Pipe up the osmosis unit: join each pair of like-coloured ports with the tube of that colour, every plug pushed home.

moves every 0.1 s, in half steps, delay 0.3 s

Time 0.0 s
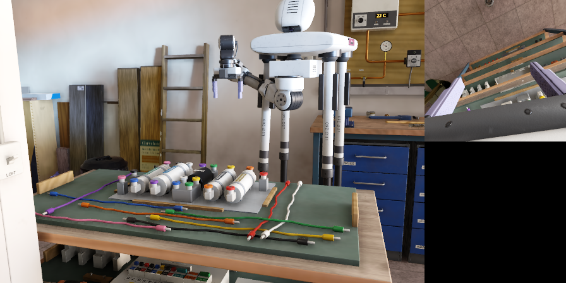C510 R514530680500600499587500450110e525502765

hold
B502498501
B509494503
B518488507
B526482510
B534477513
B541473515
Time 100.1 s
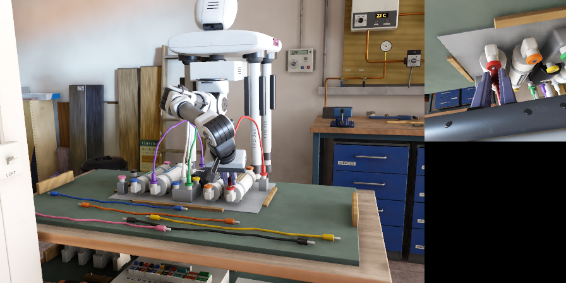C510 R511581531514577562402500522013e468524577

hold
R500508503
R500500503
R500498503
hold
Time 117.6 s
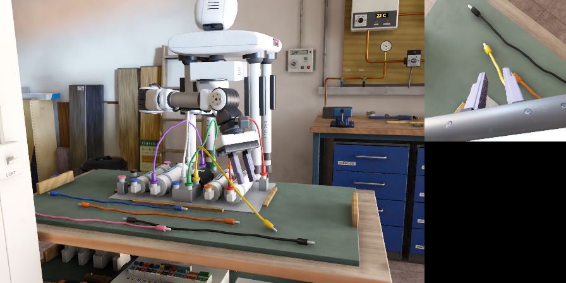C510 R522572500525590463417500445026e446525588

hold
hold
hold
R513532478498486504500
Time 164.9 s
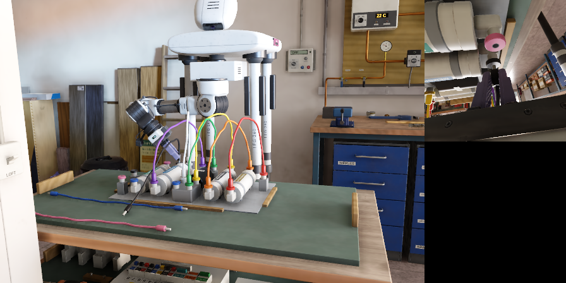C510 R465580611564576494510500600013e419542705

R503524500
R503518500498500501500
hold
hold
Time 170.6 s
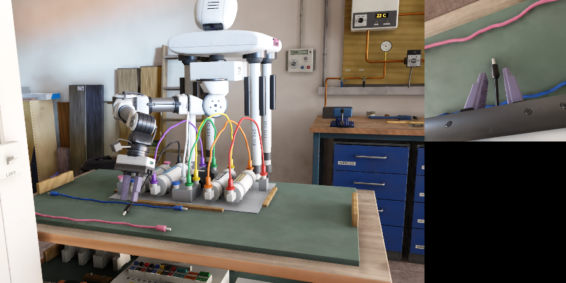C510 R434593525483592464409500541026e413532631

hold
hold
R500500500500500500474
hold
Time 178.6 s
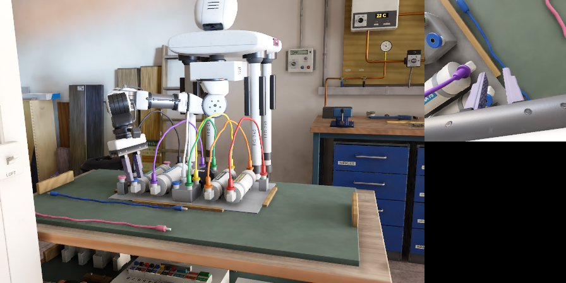C510 R439580541520598491436506423026e412526636

R547510478483474477500
R547510481485474476500
R548510480485476476500
R547512481485476476500
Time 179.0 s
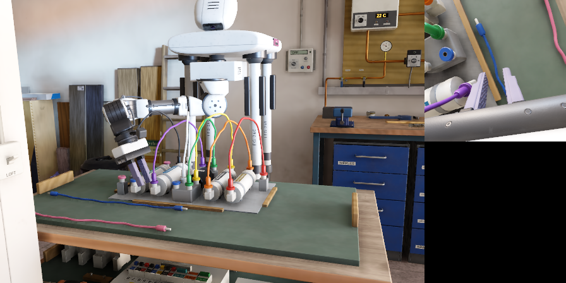C510 R447583535538591484453504412026e412536635

R540514482488478476500
R530516483490480479500
R520516483494484484500
R511510491498492491500
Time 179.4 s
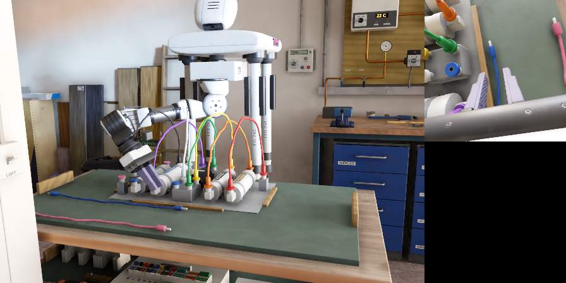C510 R457585531556581483470501404026e414547631

hold
hold
R531518497500500500500
R560536493
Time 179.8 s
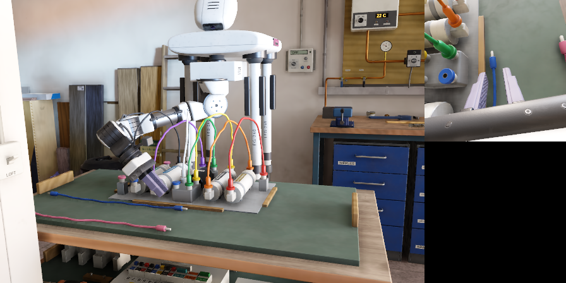C510 R461588529565574486479500402026e417553627

R556538495
R530530498
R513522500
R506514498
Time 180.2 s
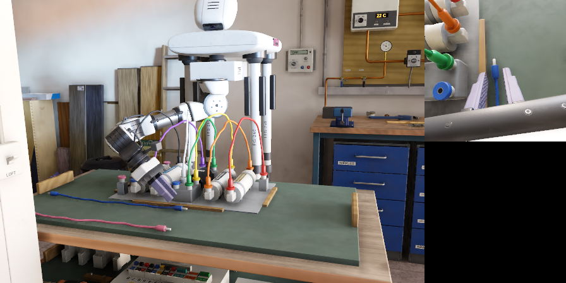C510 R469593528565574486480500402026e418556626

R502506493
R498502491
R497500490
R497500490
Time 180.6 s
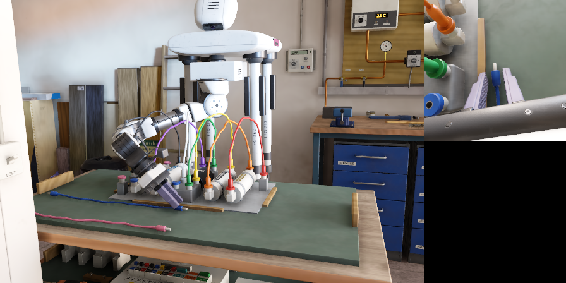C510 R472597528565574486479500402026e419558625

R498510494
R499518498
R500514500
hold
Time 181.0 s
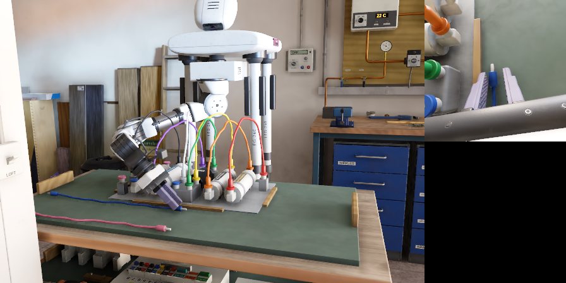C510 R471597525565574486479500402026e419558623

hold
R500500500500500500474
hold
hold
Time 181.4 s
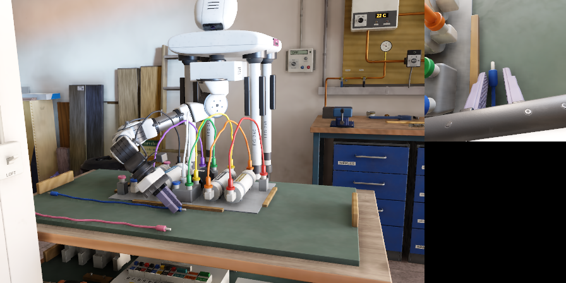C510 R471599525565574486479500402026e420559623

hold
hold
hold
hold
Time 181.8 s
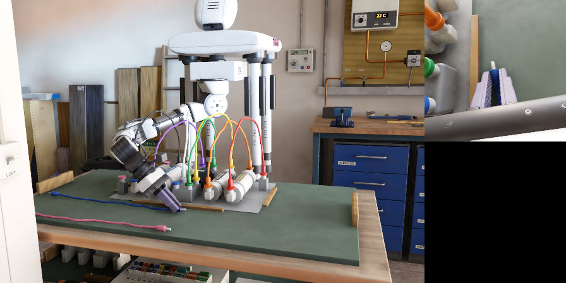C510 R471599525565574486479500402014e420559623

hold
R497484503502508506500
R494468505506514513500
R488460508510520518500
R484462509514524520500
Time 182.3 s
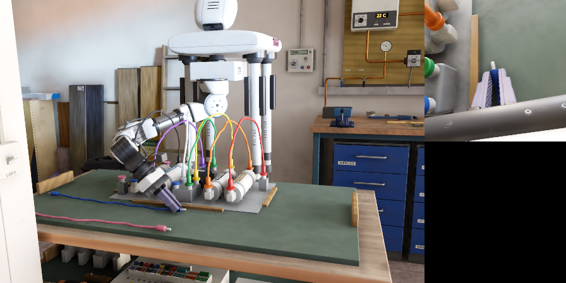C510 R471599525565574486479500402013e420559623

R478466511518524521500
R476470512521524522500
R478472514523524520500
R479476515523524520500
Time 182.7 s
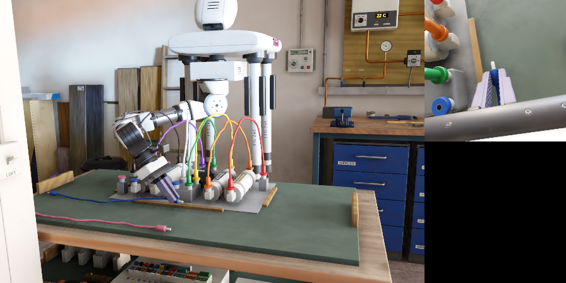C510 R469592527554582483465503406013e417549625

R482478516524524519500
R483480514524524519500
R485482516524522519500
R487484516524522519500
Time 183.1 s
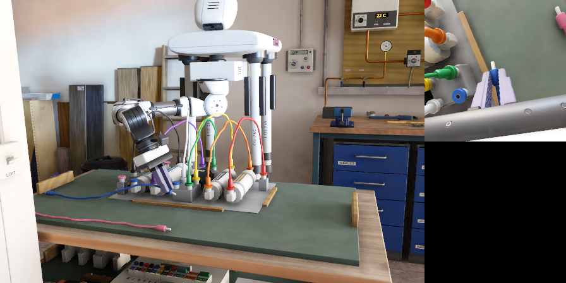C510 R464586530538592489448511415013e416536623

R492486515524524516500
R492486515524524516500
R495488515524524516500
R497488515526524515500
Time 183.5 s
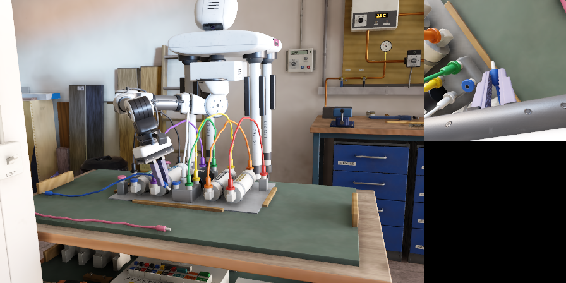C510 R461582533524597500432517428013e419526619

R497490515526524515500
R497488515526524515500
R497488515527526514500
R499488514526526512500
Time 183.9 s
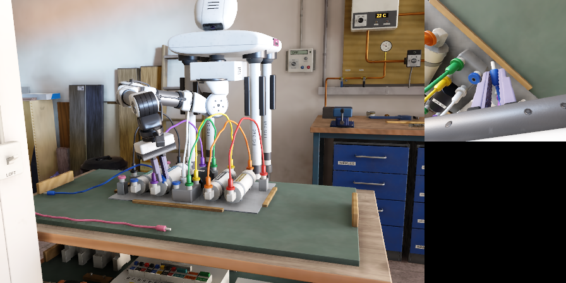C510 R460579536514598514419520445013e423519614

R499488514526526512500
R499486514525526510500
R500486513523528509500e520488480
R501486510523528509500e526478478
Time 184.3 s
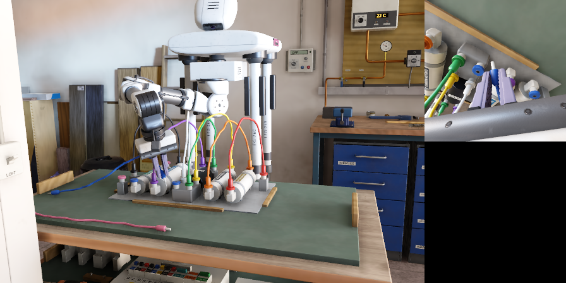C510 R459576539509595531408520466013e428516608

R505490509523530509500e526482478
R509492508522530507500
R512496508522530507500
R515498505521530509500
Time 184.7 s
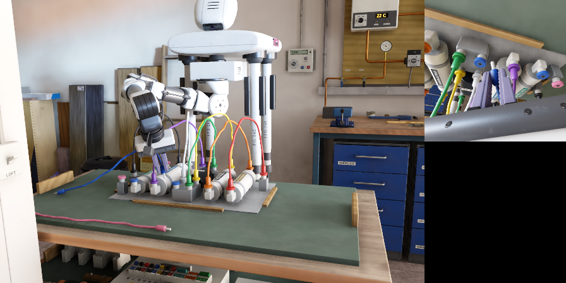C510 R459573542511588546402517489013e433513603

R518502506521532509500
R521504506521532506500
R519506507520532504500
R521506506520532504500
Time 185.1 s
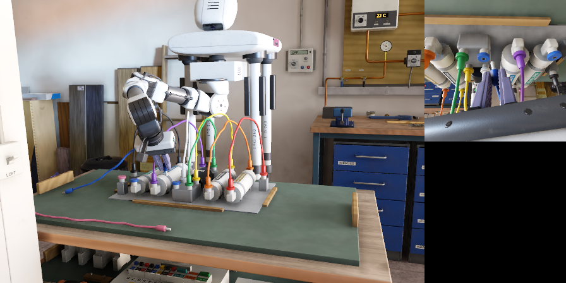C510 R462572544517581556402511514013e436513599

R519508507520530502500
R515510508520528499500
R508510509517524496500
R504508507513520494500
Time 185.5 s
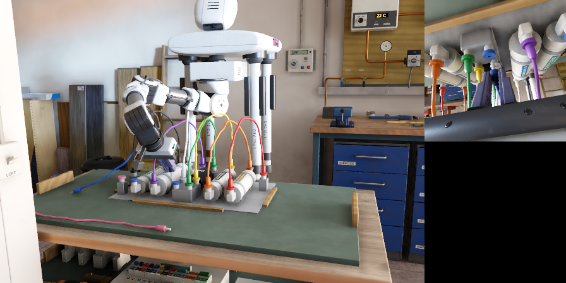C510 R466573545529573562408503539013e437516597

R502506506
hold
R500500500500500500500
hold
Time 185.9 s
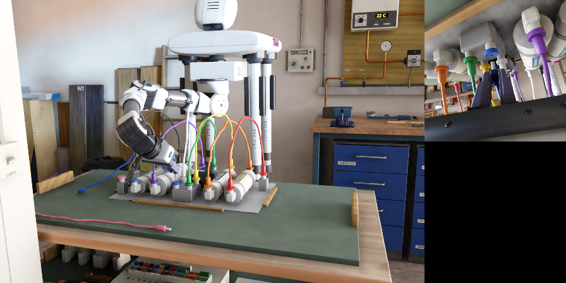C510 R469575547542564565416500555013e436520597

hold
hold
hold
hold
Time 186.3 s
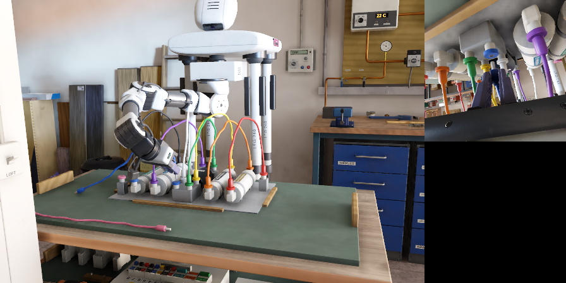C510 R469576547543563564417500556013e435521598

hold
hold
hold
hold
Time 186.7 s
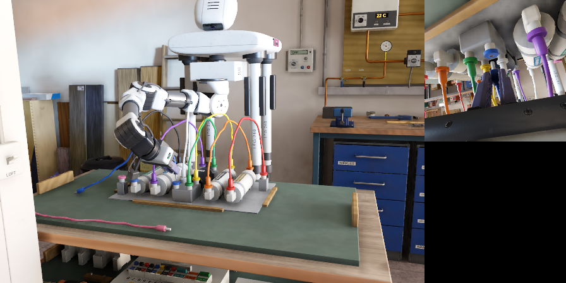C510 R469576547543563564417500556013e435521598

hold
hold
hold
hold
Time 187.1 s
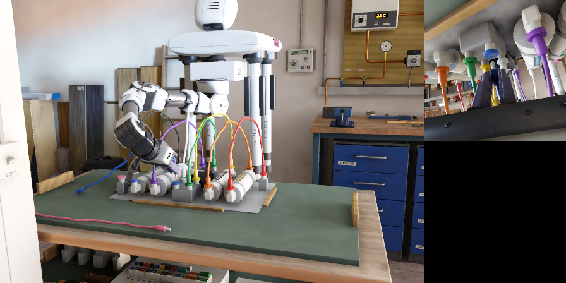C510 R469576547543563564417500556013e435521598

hold
hold
hold
R501506502501500502500
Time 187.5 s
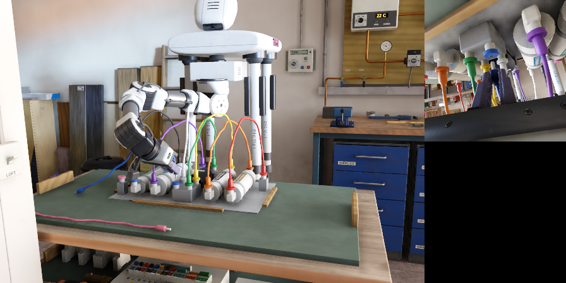C510 R469576547543563564417500556013e435521598

R501512502
R502514499
R502514499
R500514500
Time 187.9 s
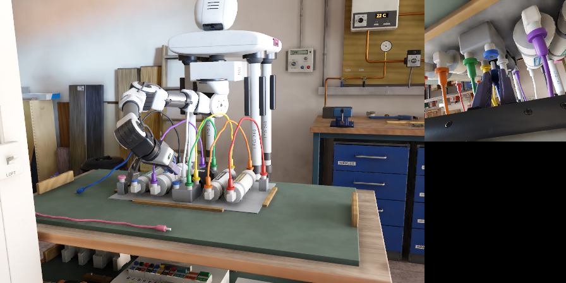C510 R469577547543563565417499556013e435521598

R500514500
hold
hold
R498506501
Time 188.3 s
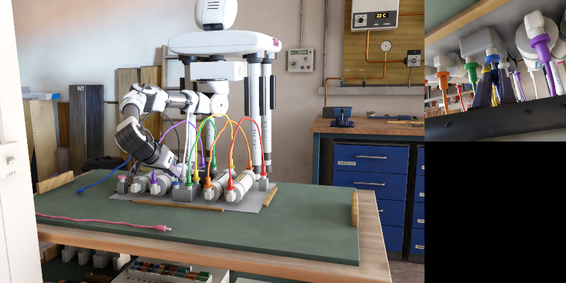C510 R469578547543563565417499556013e436523597

R498500501
R498498501
hold
R500498500
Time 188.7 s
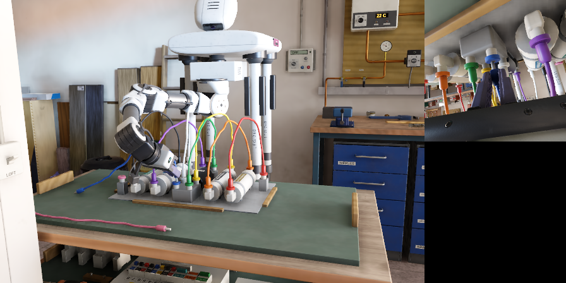C510 R469578547543562565417499556013e436523597

hold
hold
R500502500
R500504500
R500506500
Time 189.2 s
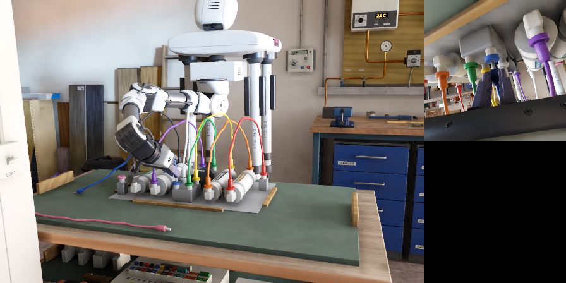C510 R469578547543563565417499556013e436522597

R500506500
hold
hold
R503506500
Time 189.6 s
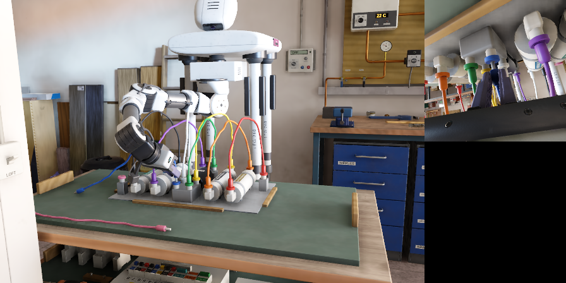C510 R469579547543563565417499556013e436522597

R501506502
hold
R500504500500500500500
R500506500
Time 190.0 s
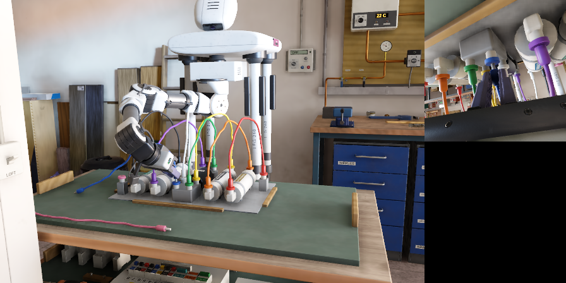C510 R468579547543563565417499556013e436523597

hold
R500506500
hold
R500504500
R500506500
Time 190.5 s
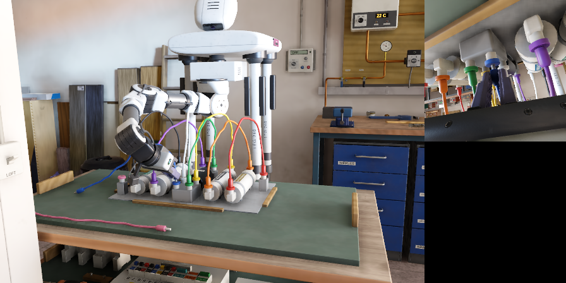C510 R468580547543563565417499556013e436523597

hold
R500506500
R500506500501500502500
hold
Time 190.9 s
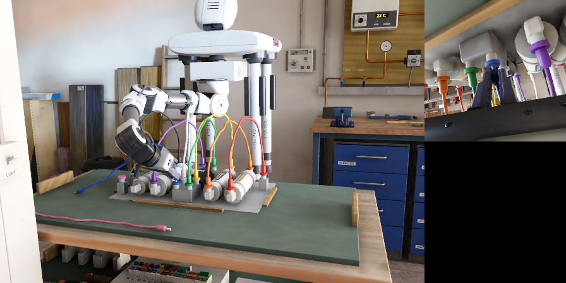C510 R468581547543563565417499556013e436524597

R501508502500500500500
hold
R501508502502500499500
R500508500
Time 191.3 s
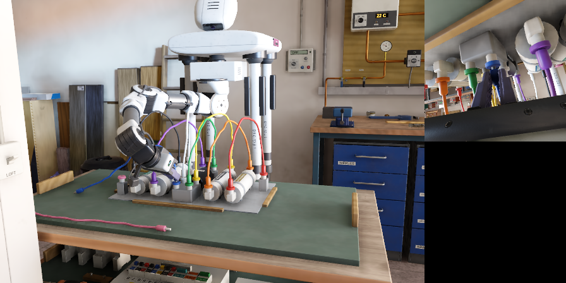C510 R468581547542563565417498556013e436524596

hold
hold
R500502500
hold
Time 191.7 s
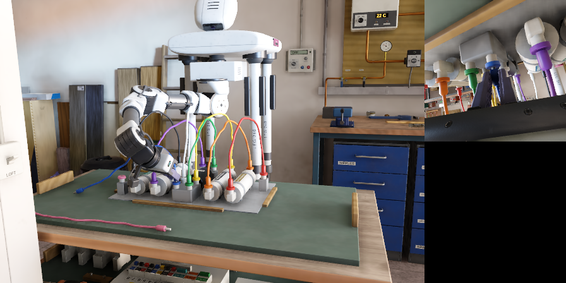C510 R468581547543562566417498556013e436524596

hold
hold
hold
R500508500
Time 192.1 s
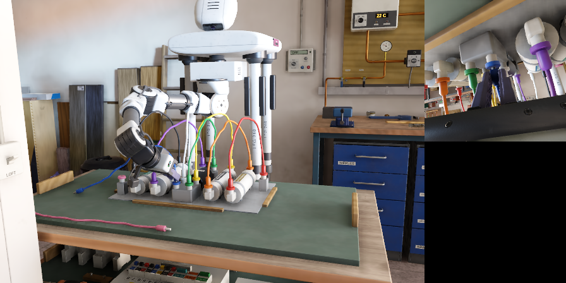C510 R468581547543562566417498556013e436524596

R500514500
R500520500
R500526500
hold
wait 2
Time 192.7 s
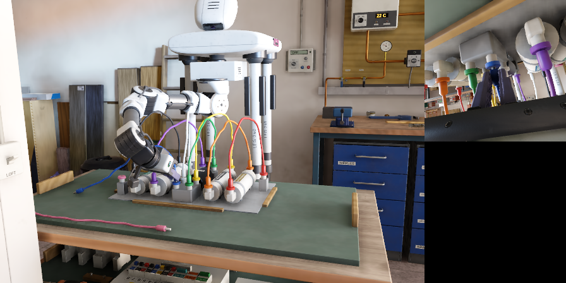C510 R468581547543561566417498556013e437525596

R500530500
R500534500
hold
R499524498
hold
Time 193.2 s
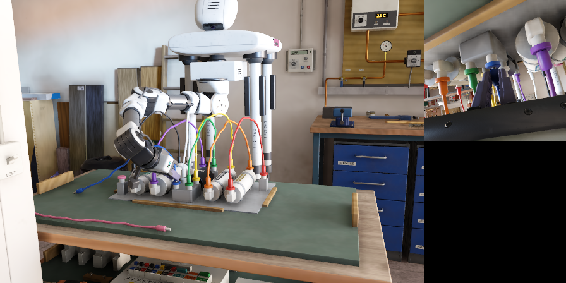C510 R468581547543561567417498556013e437526595

hold
hold
R499512498
R499500498
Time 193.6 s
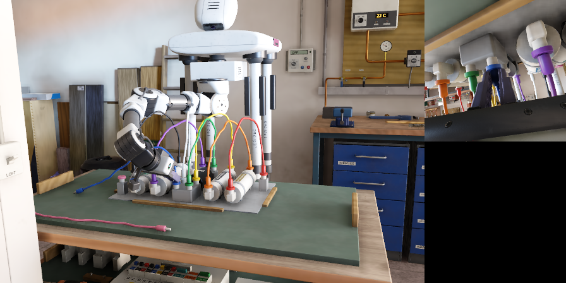C510 R469582547543561567417499555013e437526595

R499498498
hold
hold
hold
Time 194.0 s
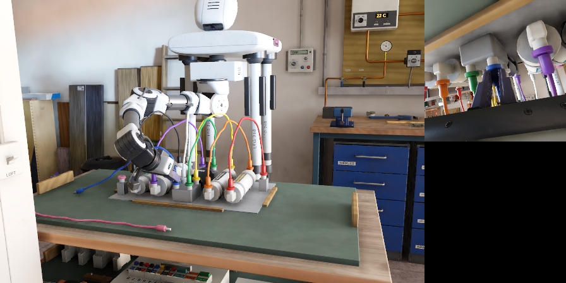C510 R469582547543561566417499556013e436526596

R499496498
hold
hold
R500500500
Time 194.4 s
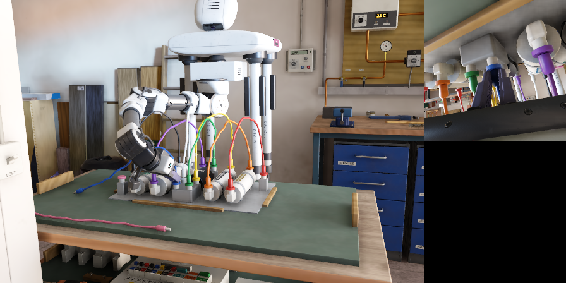C510 R469582547543562566417498556013e436525596

hold
hold
hold
R500500500500500500513
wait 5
R492496494498502501500
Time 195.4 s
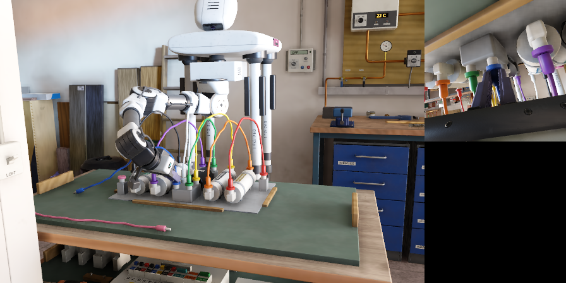C510 R469582547543562566417498556018e436525596

R473488478492510506500
R456484467485516513500
R441486471480522517500
R433492481478524521500
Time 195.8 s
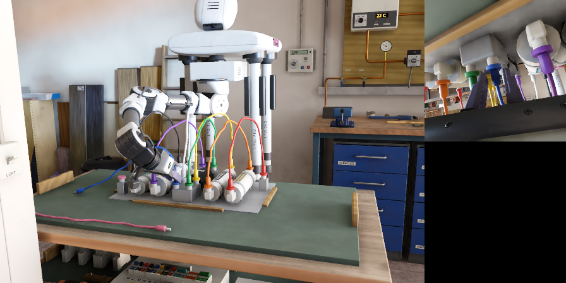C510 R468582547543562565417498556026e436525596

R431496490480526523500
R432500497481524524500
R433502499480524525500
R434500503481524527500
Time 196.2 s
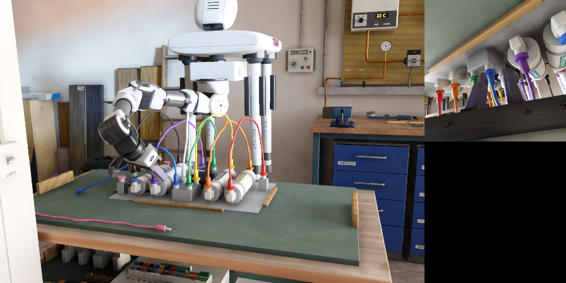C510 R456579541544575550427497568026e433519601

R437500506482524526500
R438502508482524526500
R439504512484524527500
R438504516486524527500e477482556
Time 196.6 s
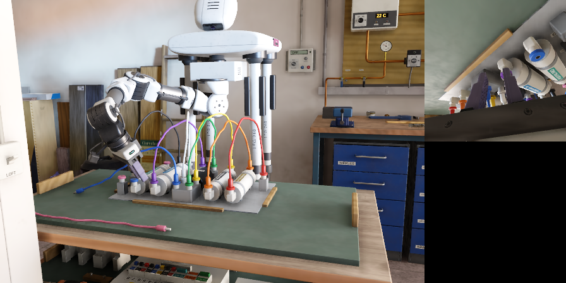C510 R442579541535588530441496581026e426511612

R440502519488524529500e471502559
R440504522488524529500e473506557
R443504525491524529500e476510555
R442504531491526529500e479506552
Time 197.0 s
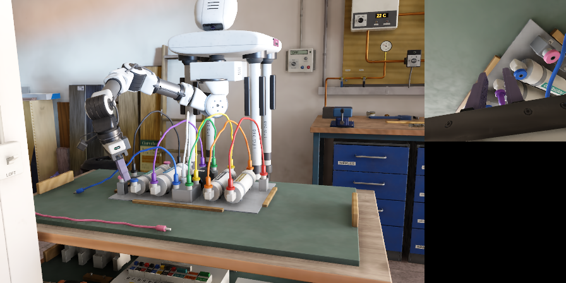C510 R429579543521597514458496590026e422505623

R445504537493526529500e483502551
R446504541493526529500e488498550
R445504544493524529500e488502550
R445504547495524531500e489504549
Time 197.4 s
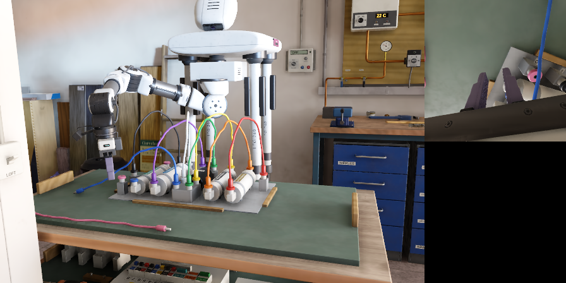C510 R416580549501600504476496597026e417506635

R448504550498524531500e489508543
R452506549498524531500e491510536
R452508546498524528500e496500527
R457510539499522527500e502490514
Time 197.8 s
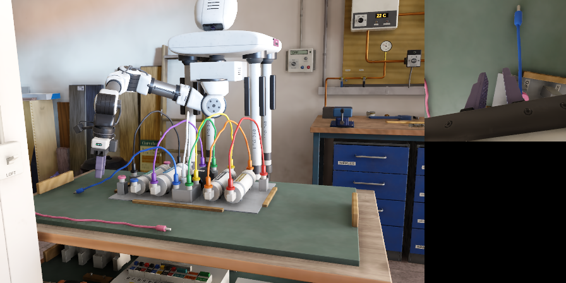C510 R404581558480598501496498600026e414506646

R467512529501520523500
R477512517501514517500
R490508506502506509500
R497502503
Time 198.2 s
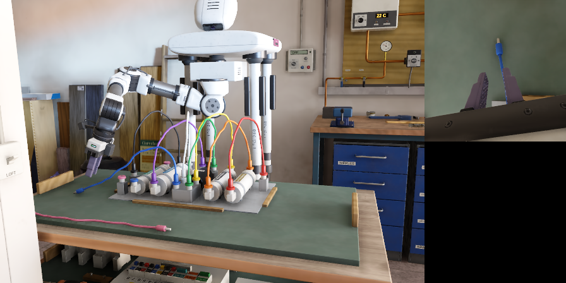C510 R394583568460591505514501599026e413507653

hold
hold
R475532505501502502500
R452562512501504504500
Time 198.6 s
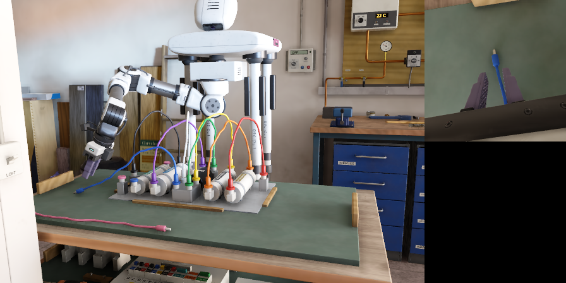C510 R391584570453588509520501598026e413506651

R458564509
R478544505500500503500
R491524502500500503500
R496514501
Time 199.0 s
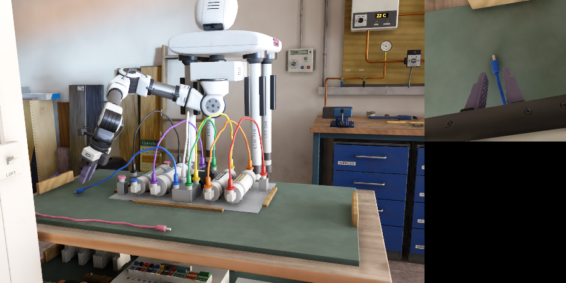C510 R386591571452587510521500598026e412510651

hold
hold
R501500502500500500474
hold
